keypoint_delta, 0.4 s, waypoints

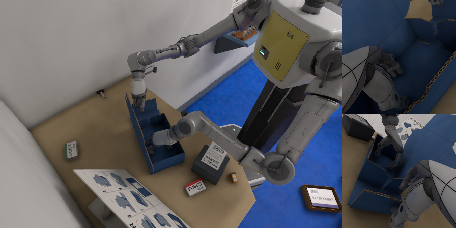R -113 744 652, 2 97 -26, 8 -26 -96, 23, tips 15 22 122, 17 76 122, 7 47 77, -11 44 69. L -18 795 464, -2 100 5, 100 1 5, 54, tips 13 -16 134, 25 -86 135, 7 -86 135, -12 -86 131. Base. Camera 814, 3 77 64, 100 -4 0

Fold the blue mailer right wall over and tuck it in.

R505504473498499531501517556t501510498i501493499m500500495r500500495 L503512499501502501492500500t500500500i500500500m499499501r500500500 B500500500
